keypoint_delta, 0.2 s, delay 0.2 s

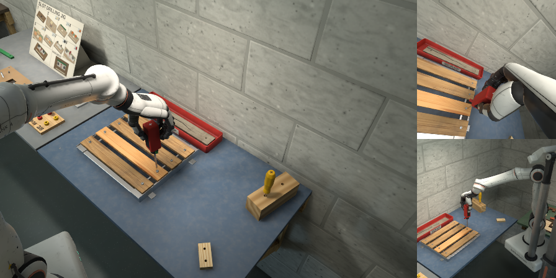R -177 772 799, 0 100 -1, 81 1 58, 36, tips 21 40 176, 30 96 179, 6 97 178, -18 89 173, -39 93 155. Base. Camera 1875, 2 71 71, 100 -2 0

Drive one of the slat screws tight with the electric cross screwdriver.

R499511502512499508488499491t504534488i499476493m501489497l500500500
